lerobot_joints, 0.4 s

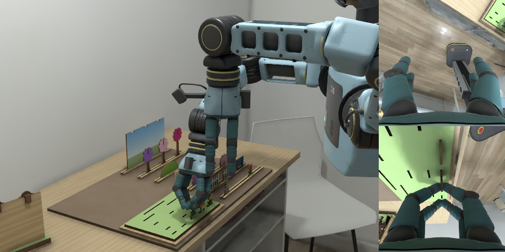R joints 92 34 -111 105 -97 48 99, 461 -23 71, 15 35 -92, -90 43 2, 0, tips 18 -7 130, 19 7 131, -19 5 130, -19 -5 130. L joints 0 124 20 118 -51 89 -56, 363 306 335, 0 0 -100, 0 -100 0, 112, tips 19 66 131, 19 -66 131, -19 -66 131, -19 66 131. Torso joints 743. Base. Camera 324 1222 676, 10 -95 -30, -99 -11 -1
{"right_j1.pos": 91.7, "right_j2.pos": 33.6, "right_j3.pos": -110.7, "right_j4.pos": 105.5, "right_j5.pos": -96.7, "right_j6.pos": 48.2, "right_j7.pos": 99.2, "right_grip.pos": 0, "right_thumb_x.pos": 18.2, "right_thumb_y.pos": -6.6, "right_thumb_z.pos": 130.2, "right_index_x.pos": 18.6, "right_index_y.pos": 6.5, "right_index_z.pos": 130.9, "right_middle_x.pos": -18.6, "right_middle_y.pos": 4.7, "right_middle_z.pos": 129.8, "right_ring_x.pos": -18.6, "right_ring_y.pos": -4.7, "right_ring_z.pos": 129.5, "left_j1.pos": 0.3, "left_j2.pos": 124.2, "left_j3.pos": 19.8, "left_j4.pos": 118.3, "left_j5.pos": -50.9, "left_j6.pos": 89.1, "left_j7.pos": -55.9, "left_grip.pos": 100, "left_thumb_x.pos": 18.6, "left_thumb_y.pos": 66.1, "left_thumb_z.pos": 131.0, "left_index_x.pos": 18.6, "left_index_y.pos": -66.1, "left_index_z.pos": 131.0, "left_middle_x.pos": -18.6, "left_middle_y.pos": -66.1, "left_middle_z.pos": 131.0, "left_ring_x.pos": -18.6, "left_ring_y.pos": 66.1, "left_ring_z.pos": 131.0, "t1.pos": 742.9, "forward.pos": 0.0, "left.pos": 0.0, "turn_left.pos": 0.0}

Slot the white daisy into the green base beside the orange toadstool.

{"right_j1.pos": 91.2, "right_j2.pos": 33.4, "right_j3.pos": -111.0, "right_j4.pos": 105.1, "right_j5.pos": -97.1, "right_j6.pos": 47.8, "right_j7.pos": 99.1, "right_grip.pos": 0, "right_thumb_x.pos": 18.2, "right_thumb_y.pos": 17.4, "right_thumb_z.pos": 115.2, "right_index_x.pos": 18.6, "right_index_y.pos": -32.5, "right_index_z.pos": 98.9, "right_middle_x.pos": -18.6, "right_middle_y.pos": -28.8, "right_middle_z.pos": 102.7, "right_ring_x.pos": -18.6, "right_ring_y.pos": 28.9, "right_ring_z.pos": 102.6, "left_j1.pos": 0.1, "left_j2.pos": 124.2, "left_j3.pos": 19.9, "left_j4.pos": 118.2, "left_j5.pos": -50.9, "left_j6.pos": 89.0, "left_j7.pos": -56.0, "left_grip.pos": 100, "left_thumb_x.pos": 18.6, "left_thumb_y.pos": 66.1, "left_thumb_z.pos": 131.0, "left_index_x.pos": 18.6, "left_index_y.pos": -66.1, "left_index_z.pos": 131.0, "left_middle_x.pos": -18.6, "left_middle_y.pos": -66.1, "left_middle_z.pos": 131.0, "left_ring_x.pos": -18.6, "left_ring_y.pos": 66.1, "left_ring_z.pos": 131.0, "t1.pos": 742.8, "forward.pos": 0.0, "left.pos": 0.0, "turn_left.pos": 0.0}
